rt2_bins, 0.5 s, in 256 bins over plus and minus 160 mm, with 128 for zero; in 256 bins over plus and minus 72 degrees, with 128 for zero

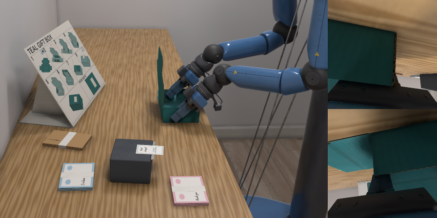R 453 -153 837, 70 0 -72, 0 100 0, 5. L 456 25 824, 71 1 -70, 0 100 1, 11. Base. Camera 667 1430 1492, -11 -90 -41, -99 10 4

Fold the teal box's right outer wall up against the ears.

0 102 91 172 141 147 134 255 128 128 129 127 129 128 252 128 128 128
